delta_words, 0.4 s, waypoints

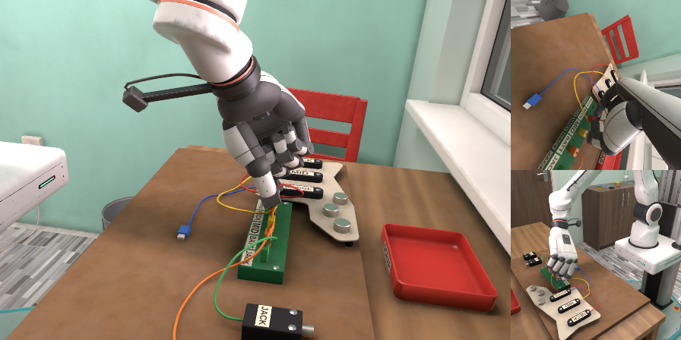R 50 286 539, 41 88 -23, 16 18 97, 0, tips 24 51 155, 26 79 156, 9 64 89, -14 60 79, -31 60 72. Base. Camera 1106, 2 40 92, 100 -6 0

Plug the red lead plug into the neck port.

R down 2 near 1 ccw 1 open 1t501509496i501492496m500500500r500500500l501500501 B500500500
